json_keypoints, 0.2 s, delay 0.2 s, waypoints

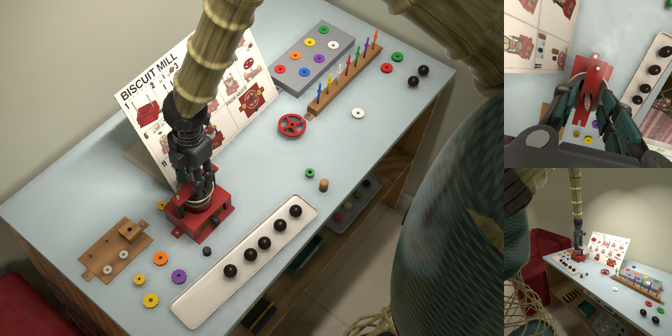R 676 32 958, 0 0 -100, -100 7 0, 42. Base. Camera 146 552 2062, 33 -46 -83, -81 -58 0
{"arm": {"points": [676.1, 31.3, 1077.9, 707.0, 29.6, 957.9, 645.4, 33.9, 957.9]}, "base": [0.0, 0.0, 0.000]}

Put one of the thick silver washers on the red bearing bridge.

{"arm": {"points": [683.7, 60.0, 1127.3, 714.8, 58.0, 1007.4, 653.2, 62.2, 1007.2]}, "base": [0.1, -0.1, 0.000]}
